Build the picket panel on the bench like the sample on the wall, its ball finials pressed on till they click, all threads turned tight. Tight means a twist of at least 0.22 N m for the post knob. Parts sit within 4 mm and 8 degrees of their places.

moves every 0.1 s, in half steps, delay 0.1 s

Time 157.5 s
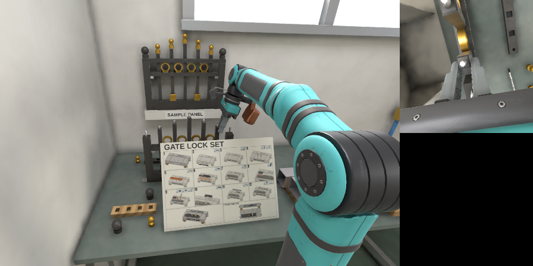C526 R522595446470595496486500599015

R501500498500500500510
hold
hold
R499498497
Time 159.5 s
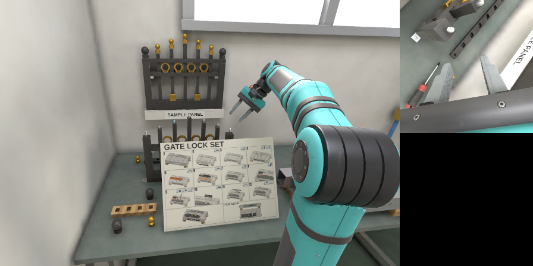C526 R540586460444581513421442522042

R498572517560428501500
R487568512557426498500
R478568509554424496500
R465570511550422494500
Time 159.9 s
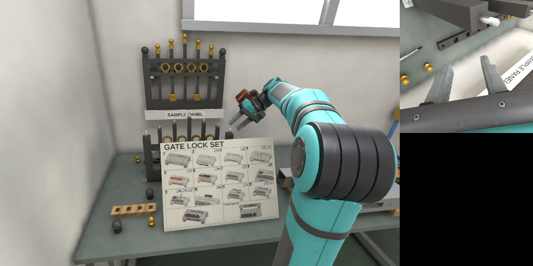C526 R540599463437576515424443470042

R456576516549420496500
R447586525547420497500
R441596533547420499500
R436604542548420502500
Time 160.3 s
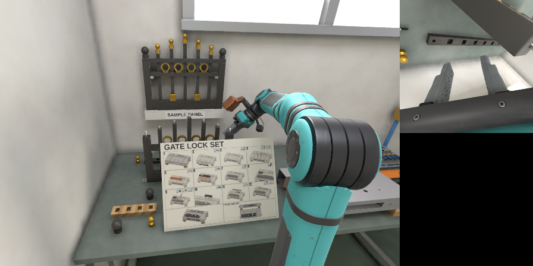C526 R533612466434575507446459426042

R433610549549420505500
R432616555548422507500
R432616555547426508500
R439604550540438509500
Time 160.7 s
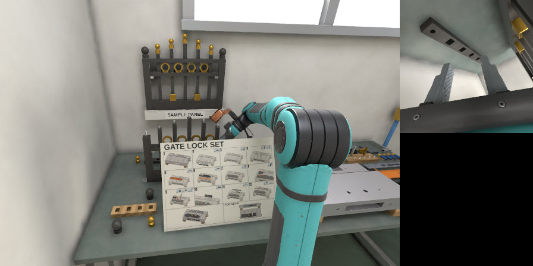C526 R522630475432573497486482403042

R450584540533450510500
R469552525521470506500
hold
hold
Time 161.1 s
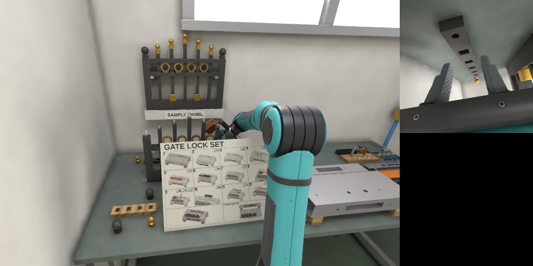C526 R515644481430571491513500401042

hold
hold
R481516497
R465532493
R454542492
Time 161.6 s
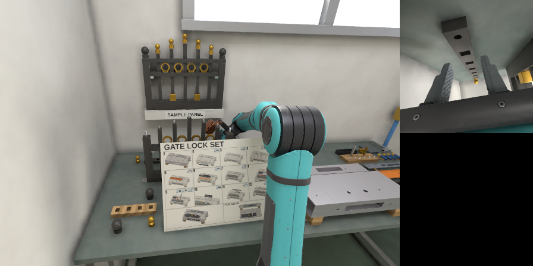C526 R514644481430571491514501401042

R459540493
R469528495
R479518496
R486510497
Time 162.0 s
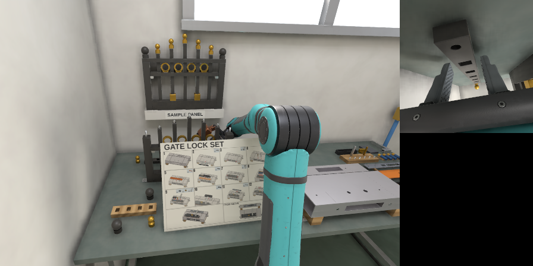C526 R507651481430571491514501401042

hold
hold
hold
R499498497500500500460
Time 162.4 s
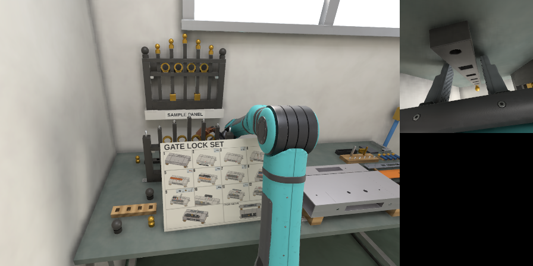C526 R506653481430571491514501401042

R499498497500500500460
R499498497500500500463
hold
R499492497
R499480497
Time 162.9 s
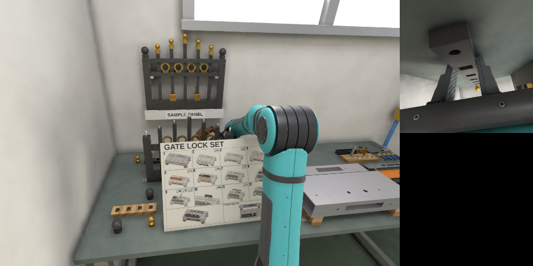C526 R506653481430571491514500401030

R499466497
R499452497
R499454497
R501466498
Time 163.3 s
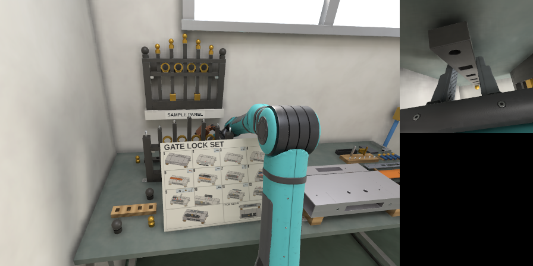C526 R506649481431571491514500401030

hold
hold
hold
R504468488
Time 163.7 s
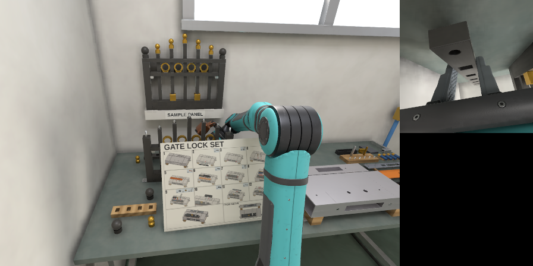C526 R506646481430571491514500401030

R509434478501500503500
R516390461
R521360450502500505500
R522342444501500507500
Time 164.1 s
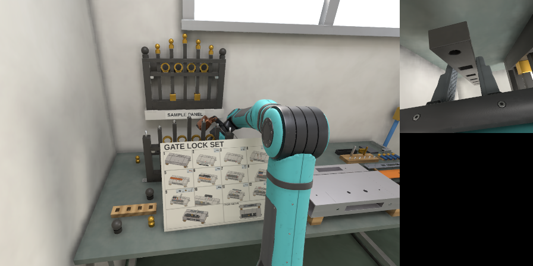C526 R507635477430571491514501401030

R521334441501500507500
R519332440500500509500
R516330438498502508500
R517330437498502508500
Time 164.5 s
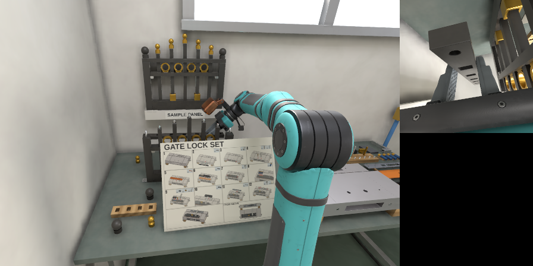C526 R511609468428568491514502401030

R517332432498502508500
R520340425498500504500
R521356419
R523390415499498493500
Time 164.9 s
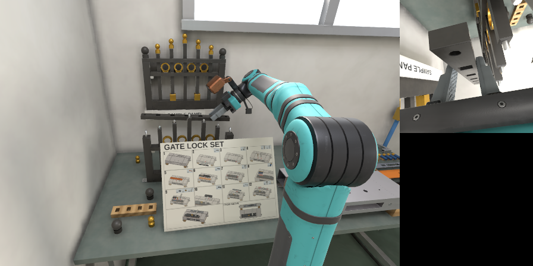C526 R514583457426566491513501401030

R522428421501498489500
R516464443
R507484468500498496500
hold
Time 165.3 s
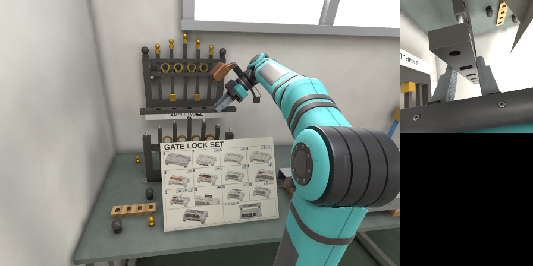C526 R517571446429570491514501401030

hold
hold
hold
hold
R499512497
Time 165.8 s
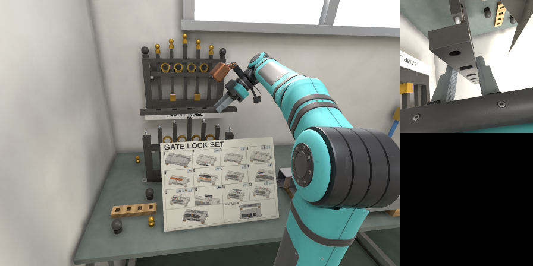C526 R518571445430571490514500401030

R497528496498502504500
R497538496
R499538497
R499536497501500503500
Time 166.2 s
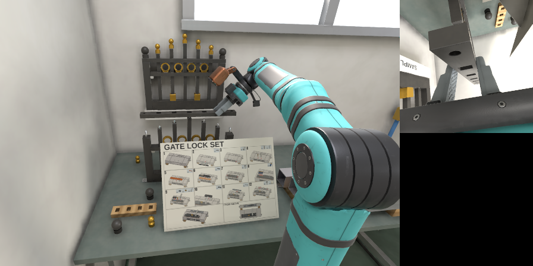C526 R517576445429570490514500401030

R499536497
R499536497
R499536497
R501536498
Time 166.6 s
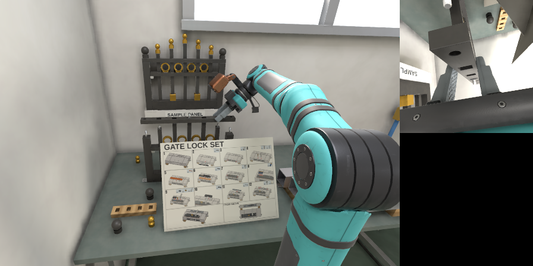C526 R517582445429570490514500401030

R500534496
R501532498
R499532497
R499534497
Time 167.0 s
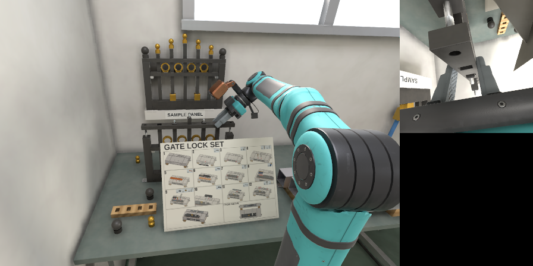C526 R517588445429570490514500401030

R499538497
R499536497
R501530498
hold
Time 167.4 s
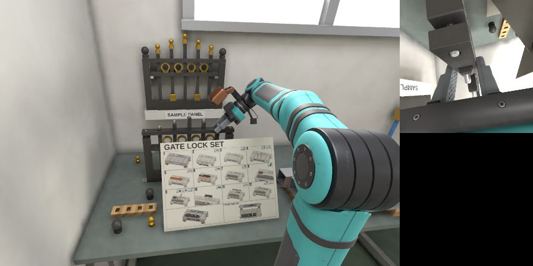C526 R517594445429570490514500401030

R500508496
hold
R499498497
hold
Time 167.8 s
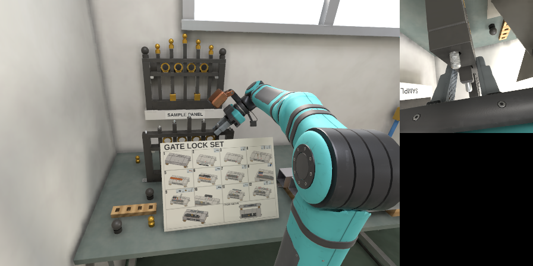C526 R517596445429569490514500401029

hold
R499498497500500500510
hold
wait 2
R510486498
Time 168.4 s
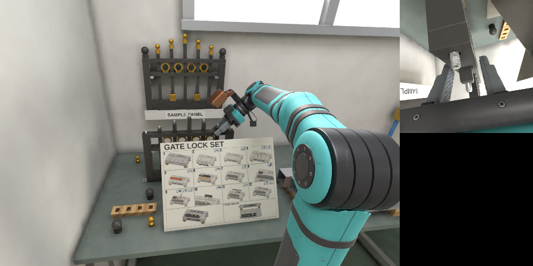C526 R517596445429569490514500401039

R529468501
R540444496504498500500
R536428482510494498500
R506422458517490497500
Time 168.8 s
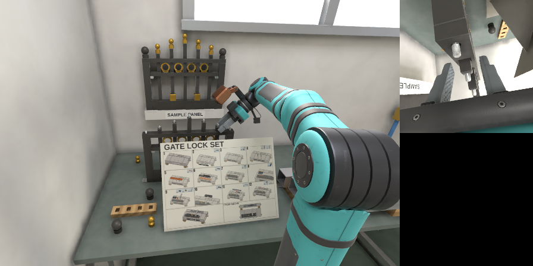C526 R522591445429569491514501401039

R462426429525484495500
R422440406530480493500
R396456391533476492500
R386472386534472490506
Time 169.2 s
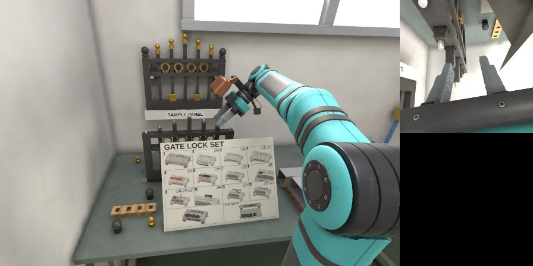C526 R516580435432573494523514404039

R383484382531466487500
R386498381529462483500
R393514380524456479500
R399532386523450476500
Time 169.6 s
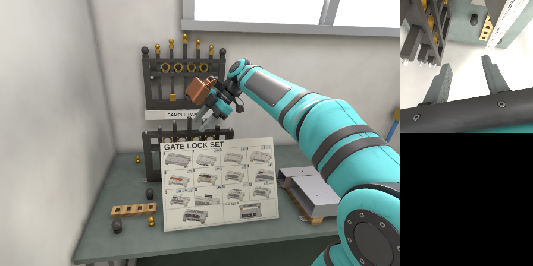C526 R497578416439579495542527413045

R404548393523444473500
R406564403523442473500
R406574412525438472500
R405582418527436473500
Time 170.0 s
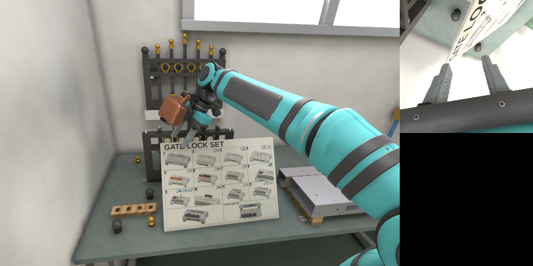C526 R481586399454588490569529434045

R400588422527434473500
R396590427526432475500
R392596429526430475500
R390600430525428477500
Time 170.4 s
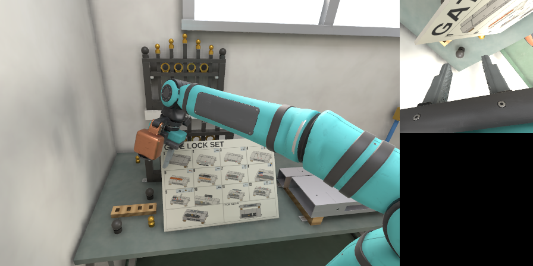C526 R465600387471595491592524468045

R389604432523428476500
R391608433520428474500
R394610439517432475500
R403614444514436476500
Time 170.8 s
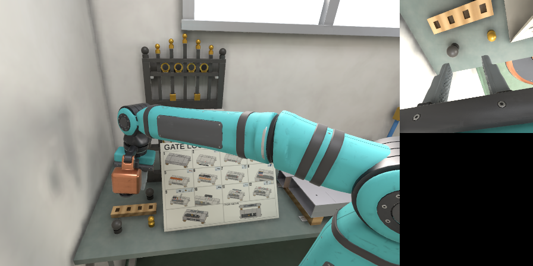C526 R447617376488599496599512510045

R422606456511450483500
R447594468506464488500
R472566481504480493500
hold
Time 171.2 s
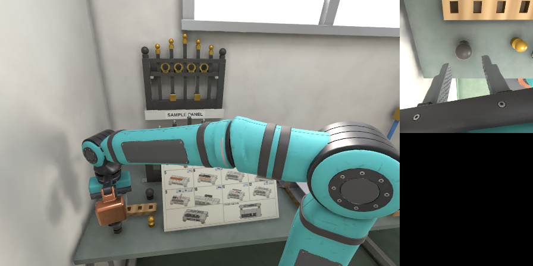C526 R434634370499600500593500537045

R497512496
hold
hold
hold
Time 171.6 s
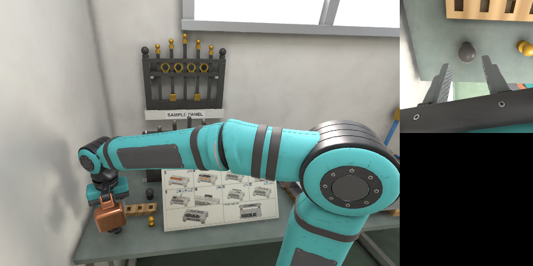C526 R433637369500600501592499539045

hold
R503496499
R504496500
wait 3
R502522501
R502546501
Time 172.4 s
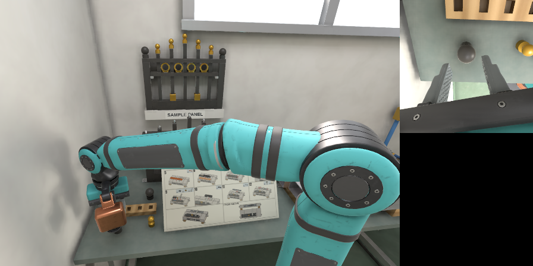C526 R433637369500600500592499539045

R502560501
R503558499
R503542499
R503530499
